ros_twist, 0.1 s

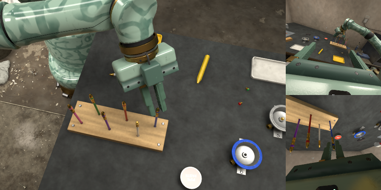R 730 -102 139, 58 -12 -81, 22 98 1, 14. L 455 259 241, 67 -74 -10, -74 -67 6, 110. Camera 861 -238 627, -32 24 -92, 60 80 0

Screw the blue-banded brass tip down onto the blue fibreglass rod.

right_twist: {linear: {x: 0.002, y: -0.013, z: -0.001}, angular: {x: -0.01, y: 0.01, z: 2.22}}
right_gripper: {position: 0.014}
left_twist: {linear: {x: 0.000, y: -0.001, z: 0.000}, angular: {x: 0.00, y: 0.00, z: 0.00}}
left_gripper: {position: 0.110}
